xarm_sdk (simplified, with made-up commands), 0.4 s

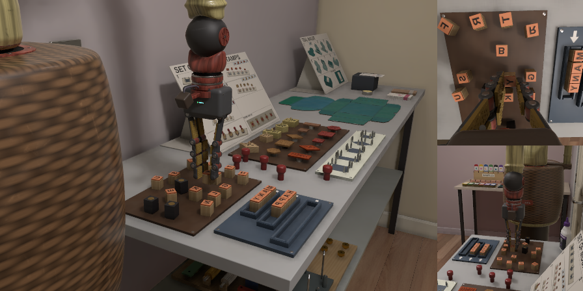R 516 -4 57, 0 0 -100, 7 -100 0, 19. Camera -181 -488 395, 79 52 -32, 55 -84 1
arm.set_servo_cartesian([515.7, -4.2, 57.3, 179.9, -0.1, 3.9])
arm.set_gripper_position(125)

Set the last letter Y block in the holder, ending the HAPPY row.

arm.set_servo_cartesian([501.0, -60.6, 79.7, 180.2, 0.1, 3.5])
arm.set_gripper_position(73)
